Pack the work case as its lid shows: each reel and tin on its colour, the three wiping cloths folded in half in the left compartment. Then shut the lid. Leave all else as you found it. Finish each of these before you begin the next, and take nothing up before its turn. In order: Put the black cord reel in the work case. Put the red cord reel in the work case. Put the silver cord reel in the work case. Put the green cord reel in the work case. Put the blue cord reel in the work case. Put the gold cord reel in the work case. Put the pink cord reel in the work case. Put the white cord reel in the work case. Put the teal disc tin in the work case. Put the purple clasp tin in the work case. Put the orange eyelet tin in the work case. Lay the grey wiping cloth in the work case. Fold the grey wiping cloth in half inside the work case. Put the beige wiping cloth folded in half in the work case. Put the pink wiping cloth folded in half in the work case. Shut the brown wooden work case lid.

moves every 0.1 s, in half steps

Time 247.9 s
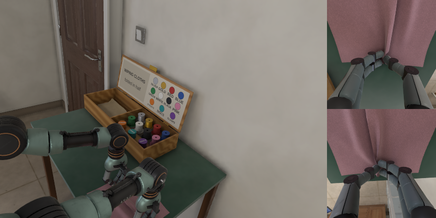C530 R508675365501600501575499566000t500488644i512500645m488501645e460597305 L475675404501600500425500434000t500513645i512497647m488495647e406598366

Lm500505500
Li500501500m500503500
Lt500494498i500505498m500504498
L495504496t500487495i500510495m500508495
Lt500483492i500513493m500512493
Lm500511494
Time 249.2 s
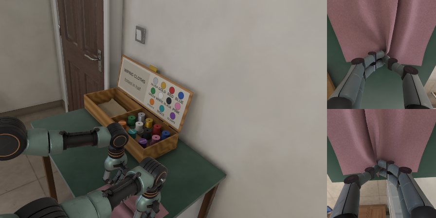C530 R508674365500600501575499566000t500488644i512500645m488501645e459597304 L475674404500600500425500434000t500511645i512498646m488499645e406598366

R499474497502500501500 L496474499498500499500
R499472497 L496470499499500497500
R499472497501500503500 L498470499
R499474497 L500474500498500499500
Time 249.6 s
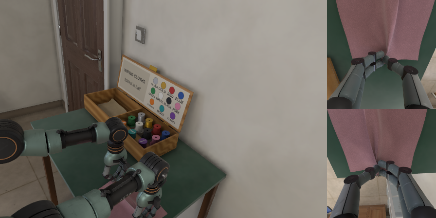C530 R508668365499600502575500566000t500488644i512500645m488501645e458599304 L475668404501600499425500434000t500511645i512498646m488499645e405600365

R501476498 L500478500
R498482499 L500482500
R498484499 L498486499
hold
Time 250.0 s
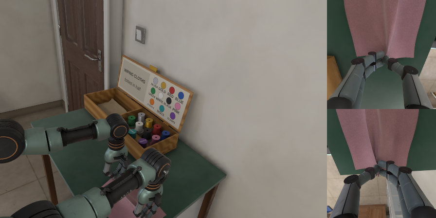C530 R509665365499600502575500566000t500488644i512500645m488501645e458599304 L475665404501600498425500434000t500511645i512498646m488499645e405599365

hold
hold
R499498497502500501500
hold
R499498497
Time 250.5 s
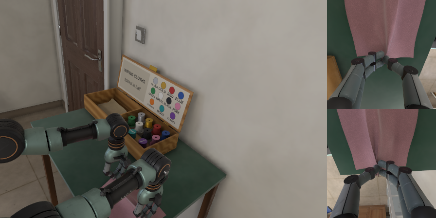C530 R508665365498600502575500566000t500488644i512500645m488501645e457599303 L475665404501600498425500434000t500511645i512498646m488499645e405599365

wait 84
Lm500509496
hold
hold
hold
R498488499 L498488499
R500478500 L498478499499500497500
